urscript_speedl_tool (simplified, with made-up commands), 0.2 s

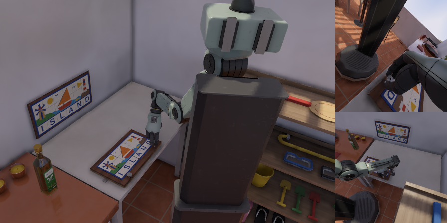R 12 1072 1172, 0 100 0, -18 0 -98, 17, tips 19 37 148, 31 72 150, 7 74 149, -14 52 67. Base. Camera 1145, 5 59 81, 100 -8 0

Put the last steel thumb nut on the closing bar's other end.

speedl(in_tool([0.001, -0.004, 0.039, -0.04, -0.03, 0.00]), a=5)
rq_move(251)
set_thumb([0.001, 0.013, -0.001])
set_index([0.001, -0.005, 0.003])
set_middle([0.000, -0.009, -0.001])
set_ring([0.000, 0.000, 0.000])
set_base([0.000, 0.000, 0.00])
